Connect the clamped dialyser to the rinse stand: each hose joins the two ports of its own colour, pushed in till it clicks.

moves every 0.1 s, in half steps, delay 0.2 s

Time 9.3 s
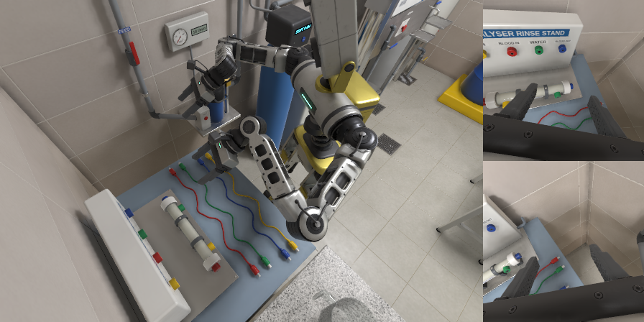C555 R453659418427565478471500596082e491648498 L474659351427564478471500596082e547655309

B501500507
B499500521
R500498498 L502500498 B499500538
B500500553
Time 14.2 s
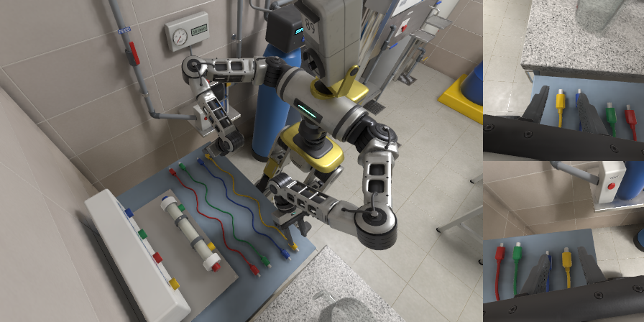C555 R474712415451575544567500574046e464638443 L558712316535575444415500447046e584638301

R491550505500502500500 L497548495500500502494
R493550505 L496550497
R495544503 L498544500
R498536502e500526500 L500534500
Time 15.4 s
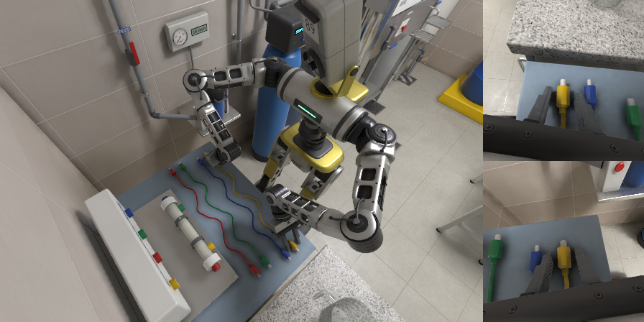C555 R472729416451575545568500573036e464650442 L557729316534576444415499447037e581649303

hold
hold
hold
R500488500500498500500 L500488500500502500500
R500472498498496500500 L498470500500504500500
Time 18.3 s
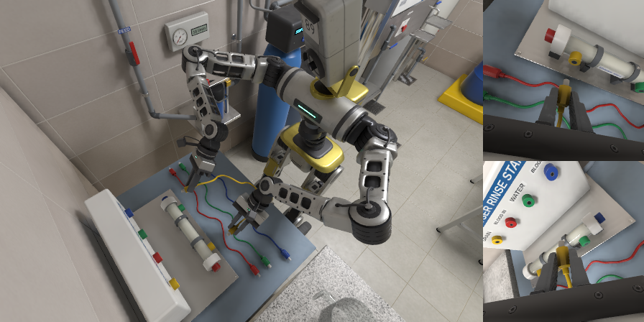C555 R463687348460571442462545581019e465630447 L500712323445575464431483570019e580635304

R475486440490476498500 L474512482
R483490455492482499500 L484506487
R492494474494488499500 L491500493
R496498489
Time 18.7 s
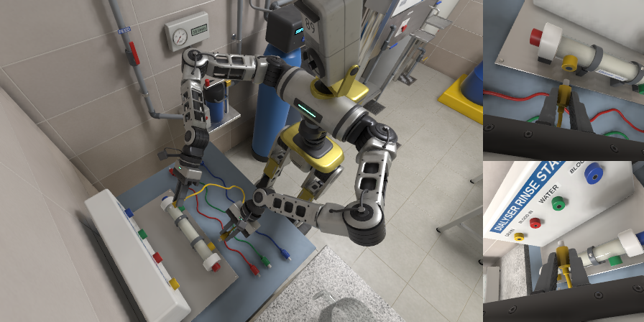C555 R457683334473565429447552567019e465631443 L494717320442575468436482575019e579639304

L498500500
hold
L500500500
hold
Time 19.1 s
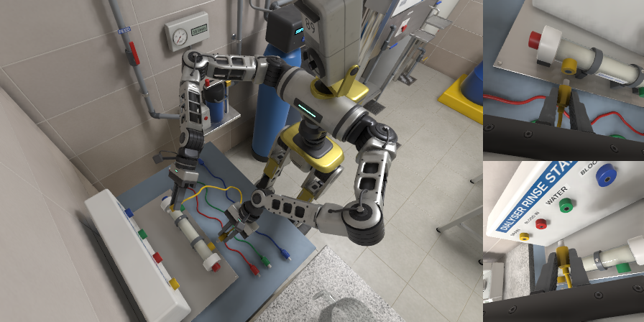C555 R456683331476563427445553564019e465632442 L493717319442575468436482575019e578639304

L502500500
R504500503 L504500503 B502500500
R509500507 L509500507 B505500500
R512500512 L512500512 B508500500
R516500515 L516500513 B511500500
R518500515 L518500515 B513500500
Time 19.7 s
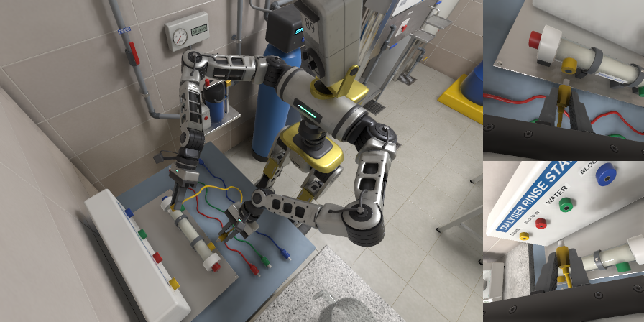C555 R456683331476564427445553564019e465632442 L493717319442575468436482575019e578639303

R520502515 L520502515e504496499 B514500500
R518502517 L518502517 B513500500
R516498515 L516498517 B511500500
R514498512e501490504 L512498512 B509500500
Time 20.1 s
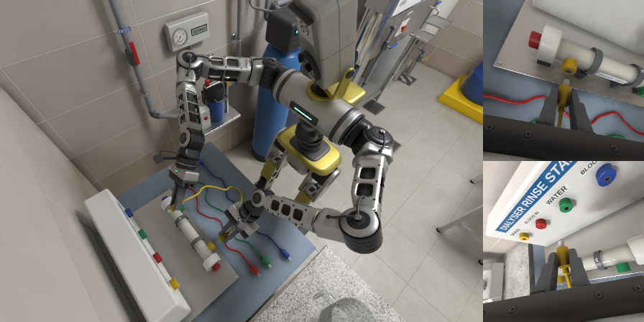C555 R456683331476564427445553564019e460632441 L493717319442575468436482575019e575639299

R509500507e502490502 L509500507 B506500500
R504500503e500498502
hold
hold
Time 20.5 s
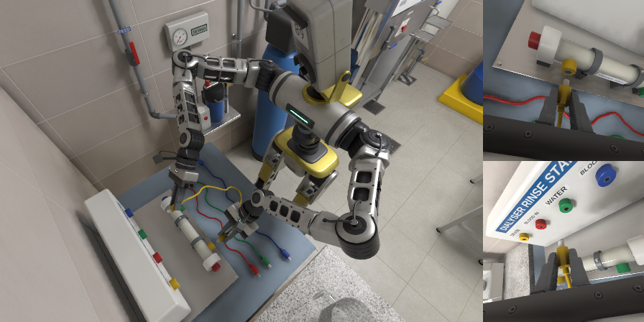C555 R456683331476564427445553564019e457631440 L492717319442575468436482575019e573639296

hold
L500500500
hold
hold
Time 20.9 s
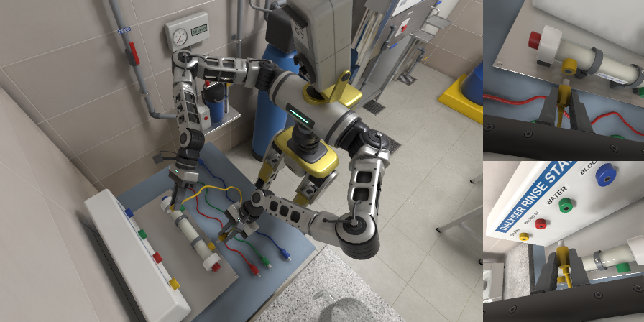C555 R456683331476564427445553564019e457631440 L493717319442575468436482575019e573639296

hold
L496500497
L493500495
L487500490
L484498487
L480500483
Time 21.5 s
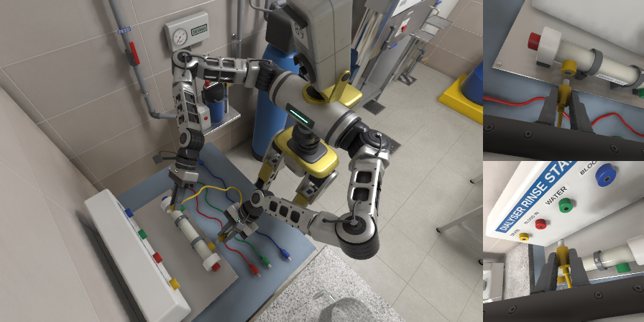C555 R456683331476564427445553564019e457631440 L492717318442575468436482575019e572639297

L477500480
L473500478
L466500471e487498506
L464500468e487498506
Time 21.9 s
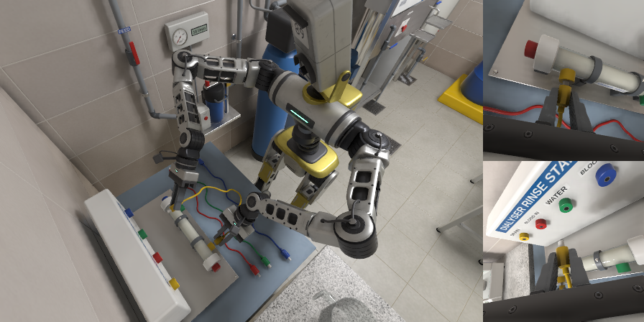C555 R456683331476564427445553564019e457631440 L489717316442575468436482575019e572639297

L463500466e491498505
L468500471
hold
hold
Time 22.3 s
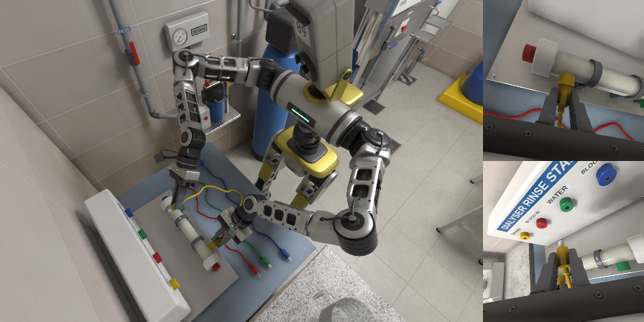C555 R457682332476563427445553564019e457631440 L488717315443577470436482575019e570638298

hold
hold
hold
L484500485
L500500498
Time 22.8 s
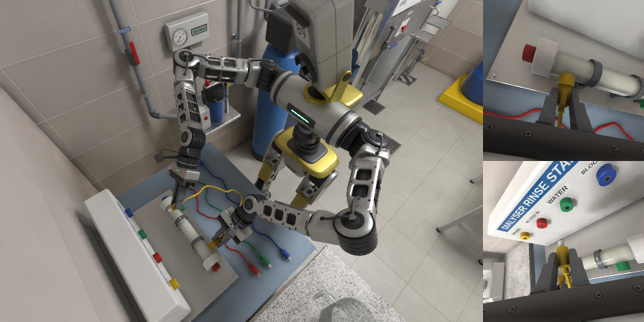C555 R457682332475563427445553564019e457631440 L488717315443577470436482575019e570638298

L502498502
L502498502
L502498502
hold
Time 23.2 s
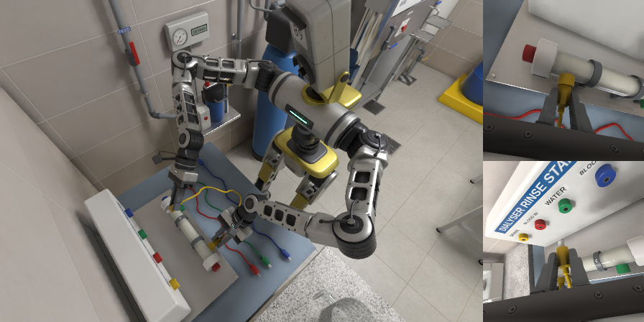C555 R455683331476564427445553565019e457632440 L487717315442575469436482575019e571639297

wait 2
L502498502500500500514
L504496503
L504490503500500500512
L510478503
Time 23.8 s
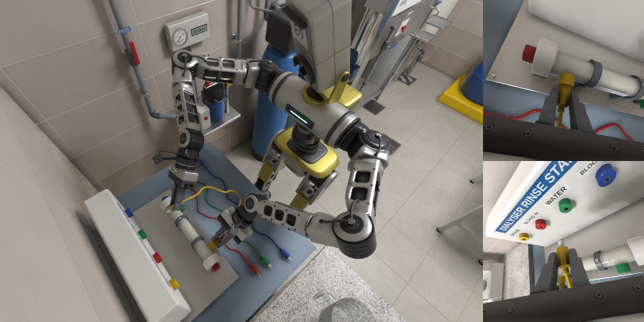C555 R456683331476564427445553564019e457631440 L487717315442575468436482575019e571639297

L517462507e512472498
L528452504498496500500e519462497
R503500494 L536448500496490499500
R514504478 L549456485496482497500
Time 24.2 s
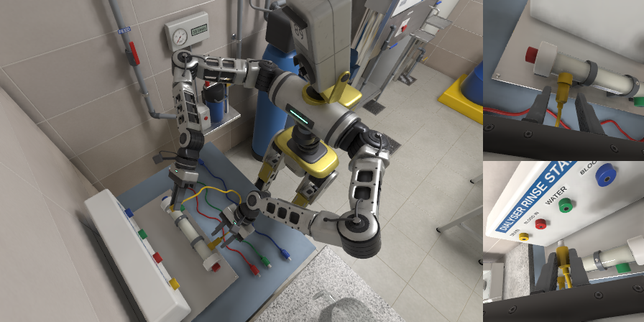C555 R456683331476564427445553564019e457631440 L490712316442575468436482575040e573636297

R525506457 L553464472495476495500
R539512433 L558470464493472493500e522472499
R547514414e524508409 L560472465491470493500
R553514405e533510400 L560472463491470495500
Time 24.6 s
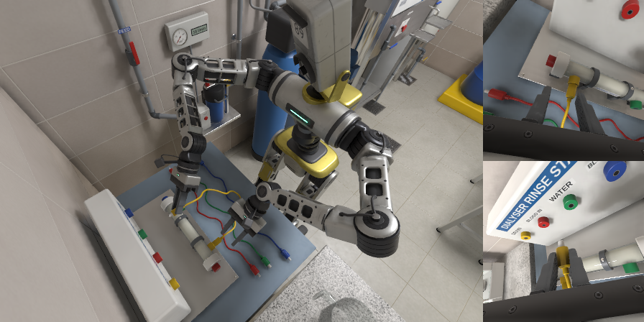C555 R458684326476564427445553564019e458632435 L499702313447575459427485567040e579630295

R553514403e541514401 L560474463493470495500
R551514405e549516404 L560474463493470495500
R546516410 L560474463493470493500
R528516423 L560472465493470493500
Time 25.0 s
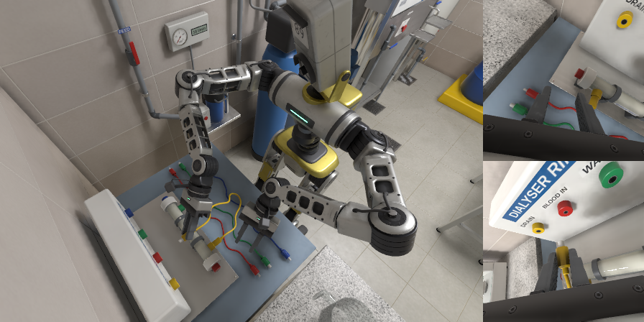C555 R469687307476564427445553565019e464634415 L512696305461574445414492550040e584625295

R507518438 L555474468493472495500
R486514457 L542480476492480497500
R480510473 L529488484494486497500
R482504485 L513494492
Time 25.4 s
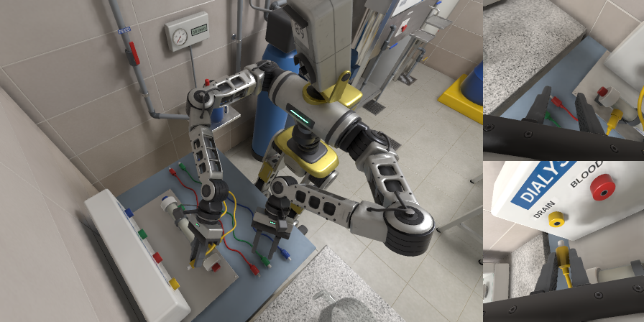C555 R475690292476564427445553565019e474639399 L523691298475572436406497533040e590622294

R489500492 L505498497
hold
hold
hold
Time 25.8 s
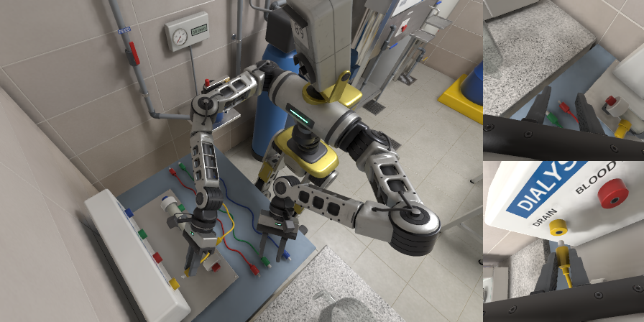C555 R471692286476564427445553564019e477642397 L528689295482571432403500525040e592622294

R500500500
hold
R496500497
R493500495
R487500490
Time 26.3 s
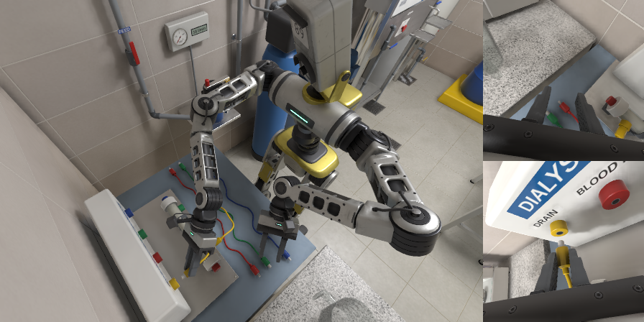C555 R471692286476564427445553564019e477642396 L529689295482571432403500525040e592622294

R484500487
R480500485
R480502483
R477500480
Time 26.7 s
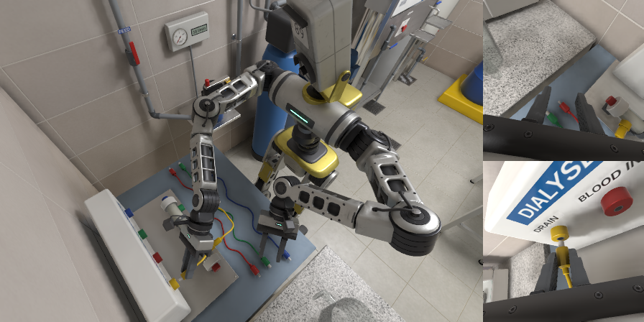C555 R469692284476564427445553564019e478643395 L529689295482571432403500525040e592622294

R471500477
R469502475
R467502475
R469502475
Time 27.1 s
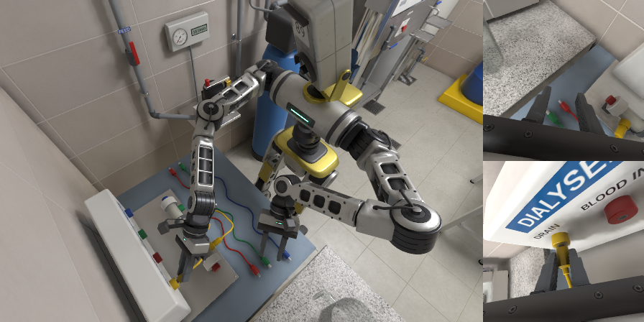C555 R467692283477565428445553565019e481645393 L529688296482570431403500525040e592622294

hold
hold
hold
R487500490
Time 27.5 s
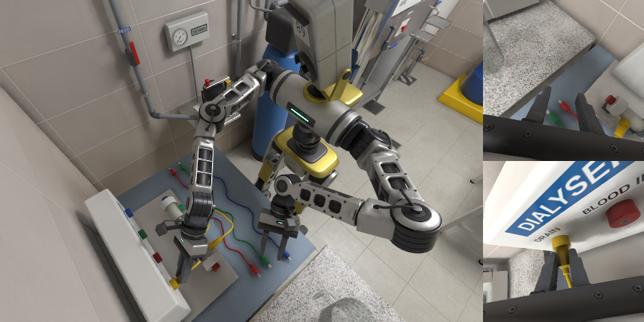C555 R466692282477566428445553565019e482646392 L529688296482570431403500525040e592622294

R500500500
R504500503
L500498502500498500500
hold
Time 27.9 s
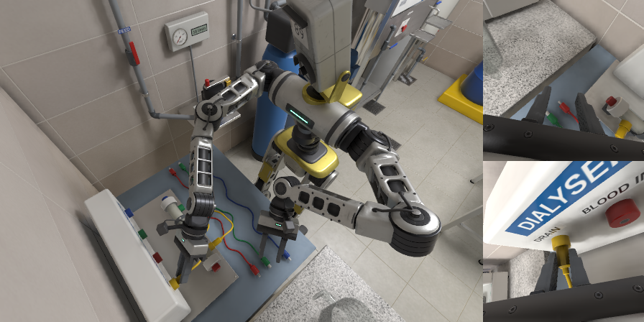C555 R466692282476564427445553565019e480644393 L528689295482571432403500525040e592622294

L500500500
hold
hold
R502500502 L502502502500496500500
R502500502500500500514 L502502502500492500500
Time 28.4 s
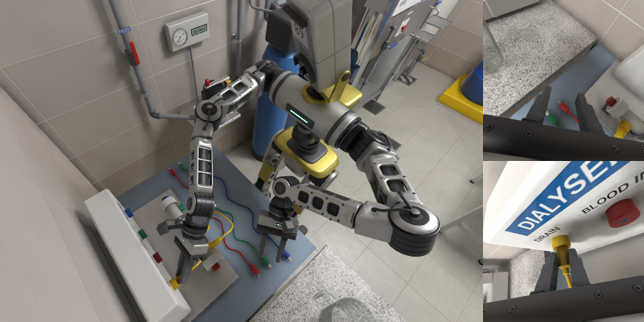C555 R466692282476564427445553564019e480644393 L528689295482571431403500525040e592622294

R502498502 L501504504500484500500
R501492504500500502509 L501506506500478500500
R502476510 L501510506500474500500e460502508
R509462522e483462520 L503510505502472500500e464500509
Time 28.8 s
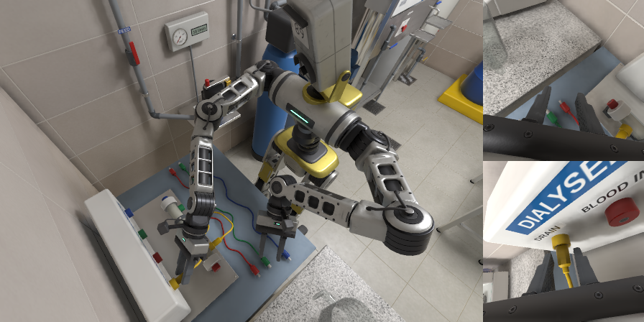C555 R467691282476564427445553564040e480644393 L529690296488571430401500516040e589622295

R516454539504504501500 L503508507502470500500
R524454556508508503500 L503508509500470500500
R527466575515516508500 L503512509500472500500
R529480591519522509500 L503512507500472500500
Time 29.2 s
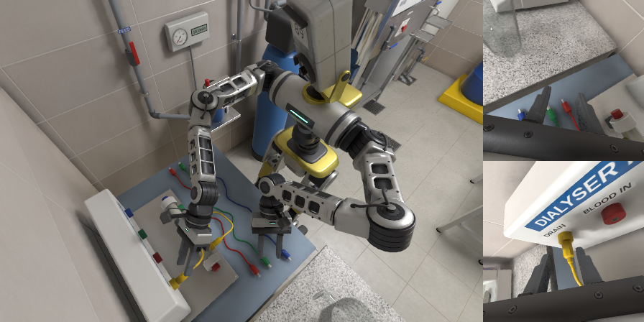C555 R469683288474564428445552566040e476637397 L529692297503571430400500495040e582623296

R520492596519526509500 L503516507502472500500
R502500595517530507500e494458523 L503520509502472500503
R484510591516536502500 L503526509500472500500
R475514587514538500500 L501530508500472500500
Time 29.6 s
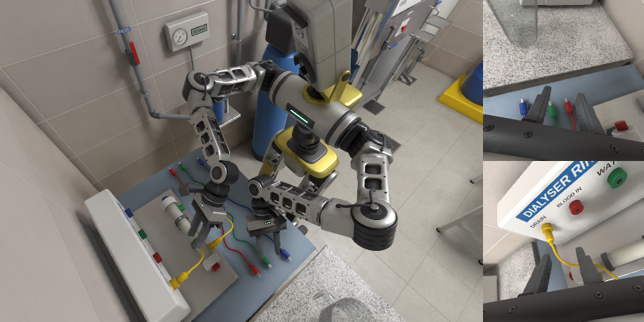C555 R474679304461569439452541578040e473626405 L530694299516572432403500477040e575626298

R469516586514538500500 L501532508500472500500
R466514588514538500500 L503532509500472500503
R468514588514538500500e493488519 L503534509502472500500
R471514587514538500500e493488519 L501536508502472500500
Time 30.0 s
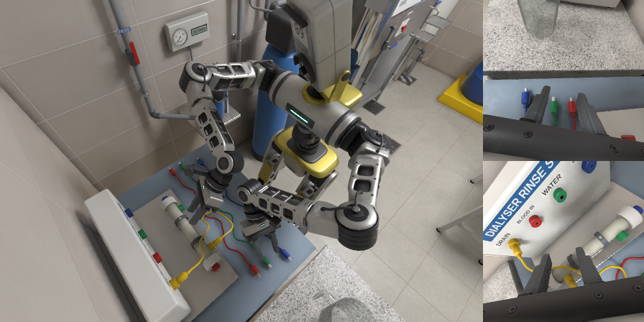C555 R470682323447574459474532591040e471621409 L530700300530572437410500457043e569631299

R471514587512538502500e491492521 L501540508500474500500
R471516587512538502500e489498521 L501538508500478500500
R471522587512536500500e489502521 L501528506500486500500
R473526587512536500503 L502516502500494502500
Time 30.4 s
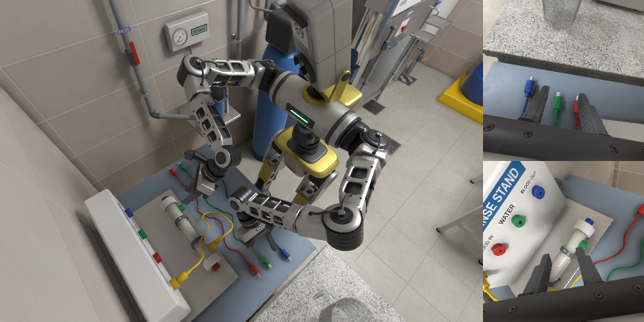C555 R462685344437576484503523597040e469619414 L531709302543572446422500438046e564637301

R473532587512538500500
R473538587514538500500
R475540587514536500500
R475540587512536502503
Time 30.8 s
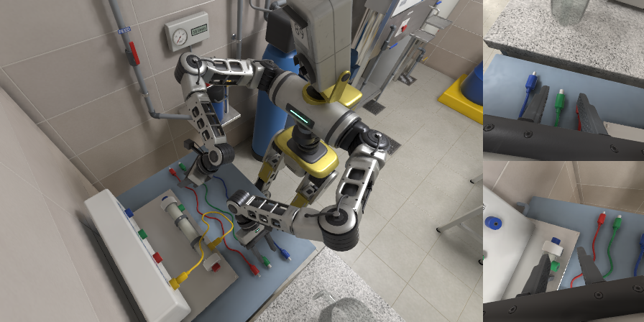C555 R457691363437577508530514594043e466620419 L531712303545572448425500434046e563641301

R475540585512538502500
R477542585512538500500
R477548585512536500500e487524520
R477554582510534500500
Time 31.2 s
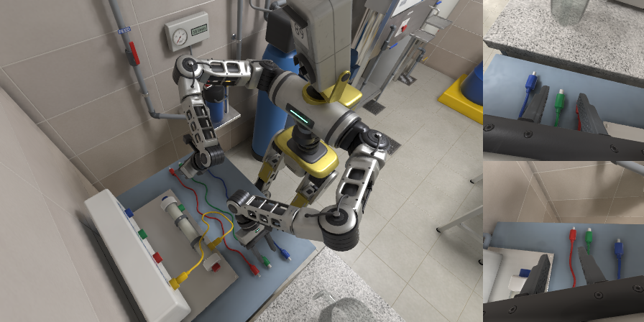C555 R451699381442575532554506584046e462625424 L531712303545572448425500434046e563640301

R482550566508530501500
R487540549508522501500
R494524527504512501500
R498510512
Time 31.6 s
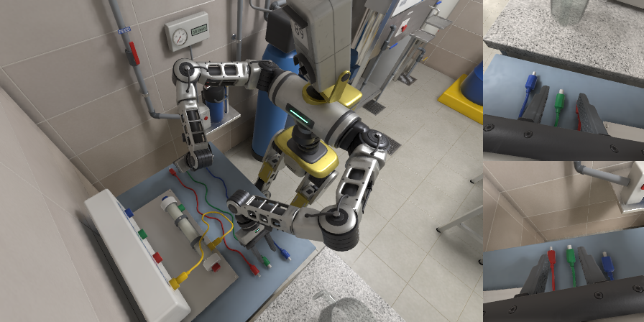C555 R447710397451571550572501569046e459631429 L531712303545572448425500434046e563640301

hold
hold
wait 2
R498512502500500500497 L500512498500500500497
R495526503500500500493 L501526496500500500493
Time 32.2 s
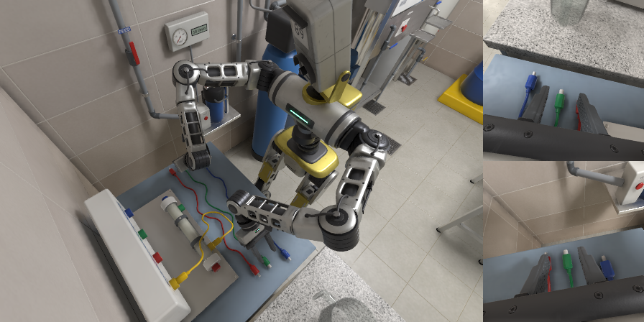C555 R447712400453571552575500566046e459634430 L531712303545572448425500434046e563640301

R493540505 L501540496
R493548505 L501548494
R495550505500498500500e499536494 L503550494
R497544504e498542502 L503544496e500516502
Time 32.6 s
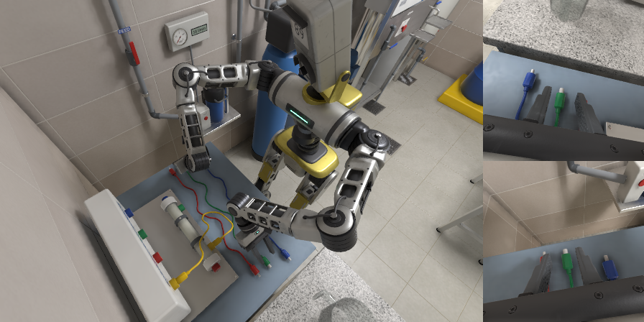C555 R446717400453571553575500566039e458636429 L531717302545572448425500434039e563643302

R500534502e498536500 L500534500
R500526500500500500500 L498526500
R500518500 L500518500
R500510500 L500512500
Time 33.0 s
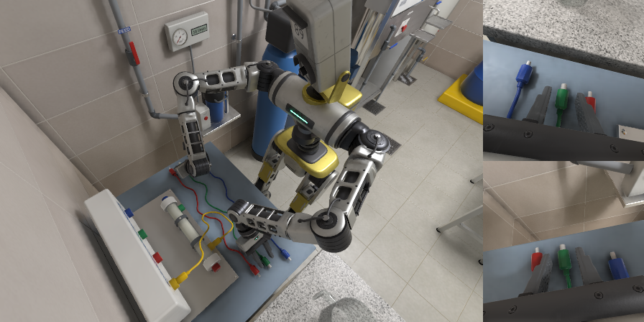C555 R445725401453571552574500567039e458644429 L531725301545572448425500434039e561648303

R500504500
hold
R500500500500500500461 L500500500500500500461
hold
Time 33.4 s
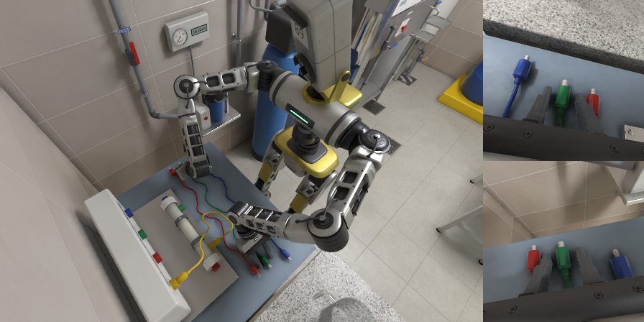C555 R445729401453571552574500567039e458646428 L531729302545572448425500434039e560650303

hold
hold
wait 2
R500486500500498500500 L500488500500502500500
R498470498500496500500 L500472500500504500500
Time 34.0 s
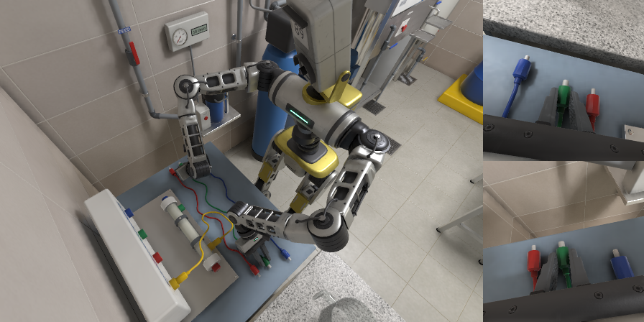C555 R445729401453571552574500567019e458646428 L531729302545572448425500434019e560650303

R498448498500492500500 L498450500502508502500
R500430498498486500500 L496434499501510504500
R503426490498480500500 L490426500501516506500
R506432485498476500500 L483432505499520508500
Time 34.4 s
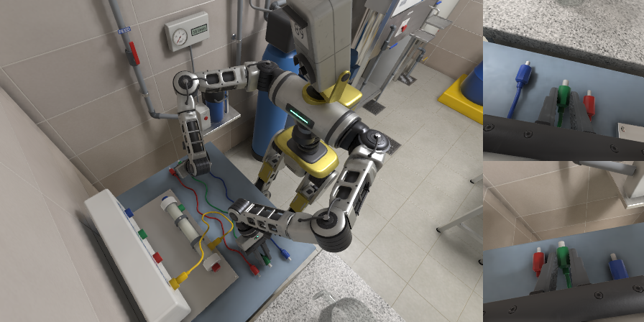C555 R445725401451571551573500569020e458642430 L531725302544572447423500436020e562646302

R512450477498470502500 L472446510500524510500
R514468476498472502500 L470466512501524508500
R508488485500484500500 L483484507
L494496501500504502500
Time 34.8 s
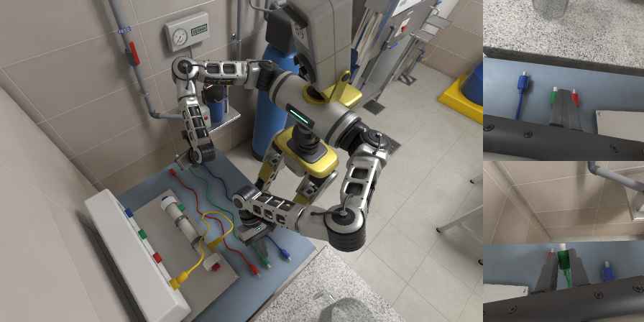C555 R446709398443572540558502581019e458633435 L527709303530575442414494449000e566637300

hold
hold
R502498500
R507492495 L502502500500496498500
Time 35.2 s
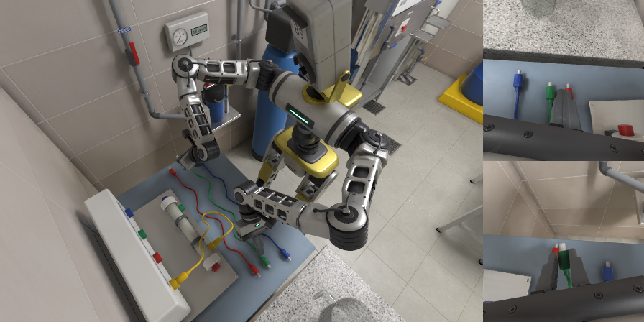C555 R447707396440572535552502585019e458632435 L525707303525576440412492454000e566635300

R514486490 L506502499501492496510
R523486483502498500500 L512506498499486494509
R526494478502496498500 L517512496499480492536
R524526477502494498500 L519518497500478490500
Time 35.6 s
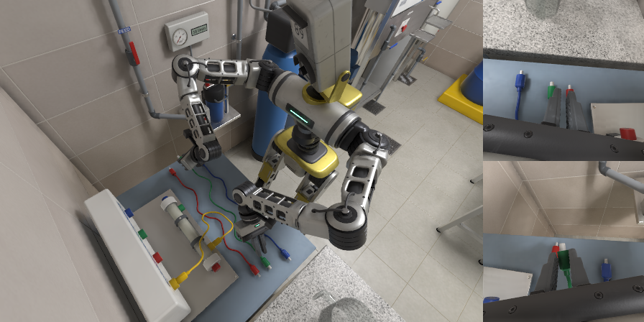C555 R449706395440572535552502585019e458631434 L526707303528576441413494452010e565635300

R517560482 L514520498499480492500
R512580490500498498500 L510516500499486494500
R507580493500498498500 L506510499499492496500
R503566496
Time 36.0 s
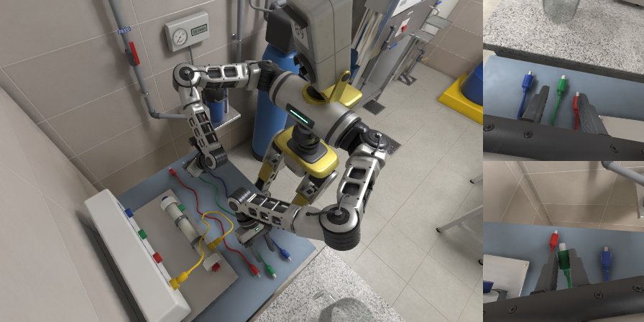C555 R454713390439572535550500587019e459635427 L529711303542573446421499438046e563639301

R502548498
R500532500
R500522500
R500516498
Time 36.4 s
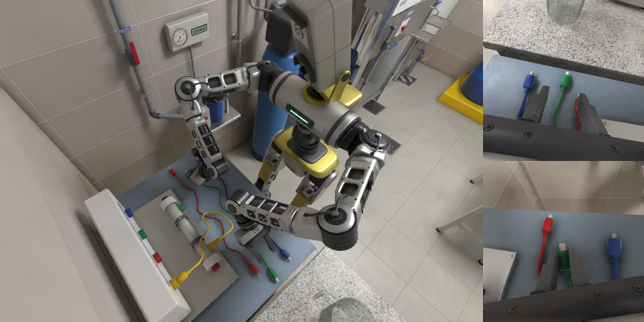C555 R454726390440572535549500587019e460644423 L530712303544572446423500436046e563640302

R502518498498498498514
R504518499
hold
hold
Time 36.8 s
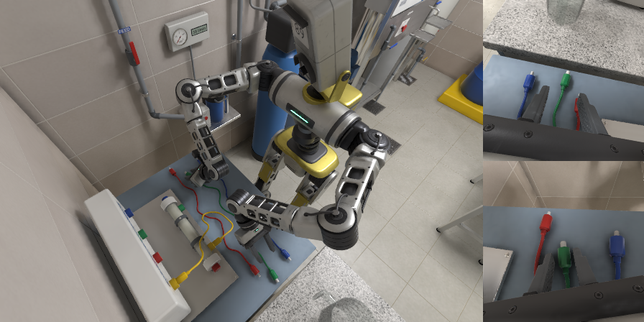C555 R454729390439572534549500587033e460646422 L530712303544572446423500436046e563640302

hold
hold
hold
hold
R500500500500502500500 L508506489500502500500
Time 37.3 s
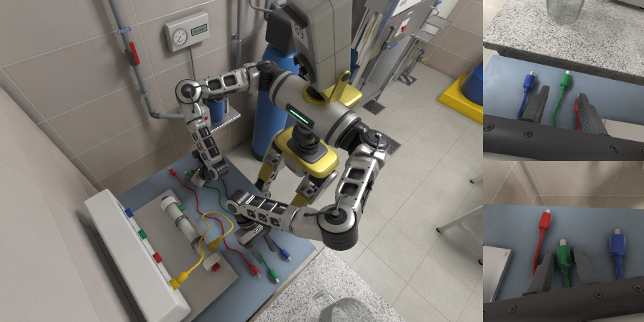C555 R454729390439572534549500587033e460646422 L530712303544572446423500436046e563640302

L516512476500506500500
R500500500500504500500 L526518461500510498500
R500500500500504500500 L529522454498514498496
R498500502500506500500 L527530456498514500500
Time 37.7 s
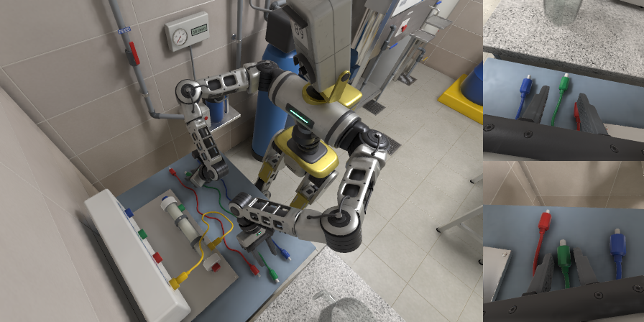C555 R454729390440572534550500587033e460646422 L532714299542572445421500439046e565640300

L522536465498510500494
R498500502500504500500 L513542480
R500500502500504500500 L505544495
R500500502502506500500 L500538500
